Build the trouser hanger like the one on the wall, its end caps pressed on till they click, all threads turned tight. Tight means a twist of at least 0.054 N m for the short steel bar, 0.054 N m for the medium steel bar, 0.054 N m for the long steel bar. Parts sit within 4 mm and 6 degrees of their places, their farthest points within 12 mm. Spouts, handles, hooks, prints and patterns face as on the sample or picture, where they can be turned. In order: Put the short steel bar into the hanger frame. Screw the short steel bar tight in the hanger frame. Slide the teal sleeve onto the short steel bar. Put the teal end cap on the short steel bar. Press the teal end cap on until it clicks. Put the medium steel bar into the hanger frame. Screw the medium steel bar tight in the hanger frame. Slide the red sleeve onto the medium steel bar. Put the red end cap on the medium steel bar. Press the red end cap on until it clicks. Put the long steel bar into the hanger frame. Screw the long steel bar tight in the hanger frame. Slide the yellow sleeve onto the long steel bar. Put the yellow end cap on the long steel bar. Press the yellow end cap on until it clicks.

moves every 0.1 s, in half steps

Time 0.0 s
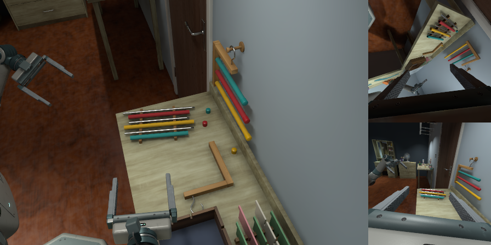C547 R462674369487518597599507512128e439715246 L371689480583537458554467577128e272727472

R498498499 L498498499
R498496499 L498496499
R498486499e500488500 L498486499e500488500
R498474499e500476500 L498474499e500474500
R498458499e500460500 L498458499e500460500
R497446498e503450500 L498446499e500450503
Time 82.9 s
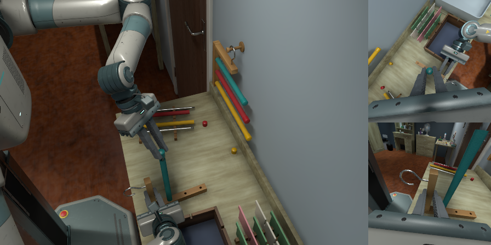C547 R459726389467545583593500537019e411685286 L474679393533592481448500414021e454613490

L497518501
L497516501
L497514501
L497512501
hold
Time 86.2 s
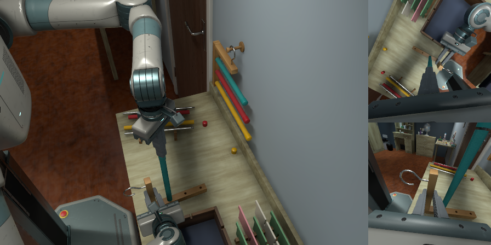C547 R459726389467545583593500537019e411685286 L474679393501600500448501414000e456609476

L497522501
L497526501
L497530503
L497534503499500502500
L497536503
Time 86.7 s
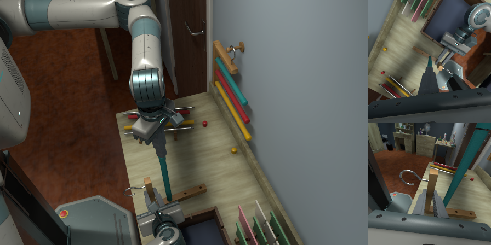C547 R459726389467545583593500537019e411685286 L474679393501600500448501414000e456609476

hold
hold
L497528503
L497518503500498500500
L497500503
L496480507500496500500
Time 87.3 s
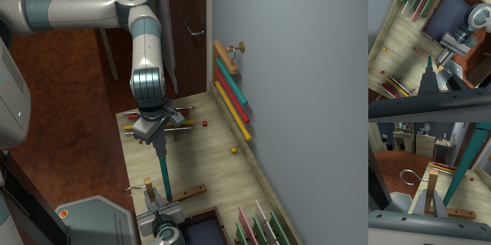C547 R459726389467545583593500537019e411685286 L474679393500600500449500414000e456609476

L494456517501494498500
L491440533499490496516
L485450552498488493500
L482474572498486493500
L479510588497484490500
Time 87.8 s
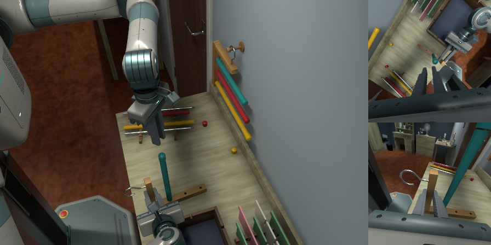C547 R459726389467545583593500537019e411685286 L472671402504600499456501410016e455604484

L477540598497482490500
L476568602497480490500
L476584602499480491500
L476592602499480491500
L474594601499480491500
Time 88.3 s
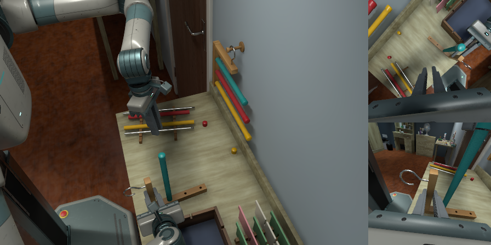C547 R459726389467545583593500537019e411685286 L468687423512599499469502405016e450612505

L474596601497480490500
L475596599497480490500
L475596599497478490500
L475594599499478489500
L476594602499480489500
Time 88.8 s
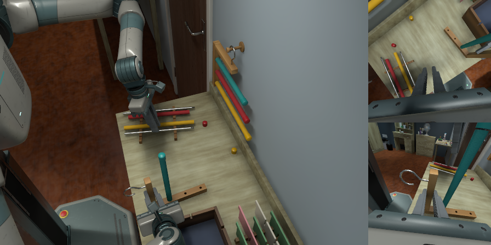C547 R459726389467545583593500537019e411685286 L463707443519598499484502401016e438625525

L477594600498480489500
L476594602497480490500
L475594599497480490500
L477594600499480491500
L479588594499482489500
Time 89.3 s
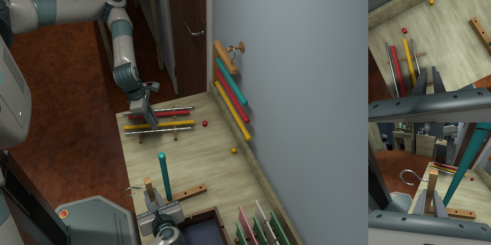C547 R459726389467545583593500537019e411685286 L459727464526597501499501400016e421638541

L481578582499484491500
L481562568499486491500
L486544548499490496500
L491530533499494496500
hold
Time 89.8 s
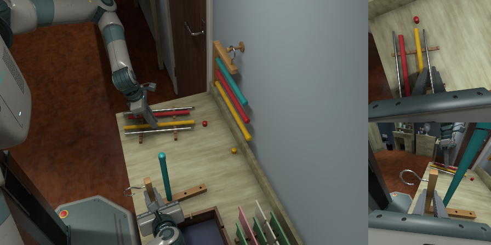C547 R459726389467545583593500537019e411685286 L456738476530595502507500400016e408644548

L497506508
L497500501500498500500
hold
hold
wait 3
L499498497
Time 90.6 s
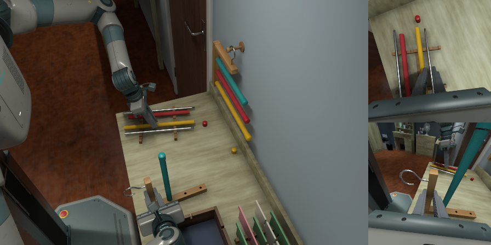C547 R459726389467545583593500537019e411685286 L456739477530595502508500400016e407645549

hold
hold
hold
hold
L502510501
L506520502
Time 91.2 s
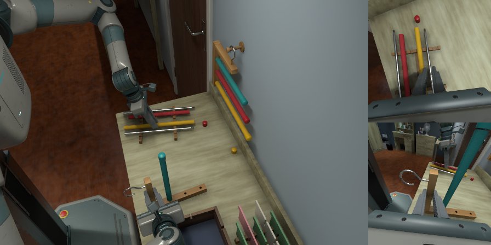C547 R459726389467545583593500537019e411685286 L456740476530595502508500400016e408645549

L510534501
L512540502
L512542502
L512542502
L510534501
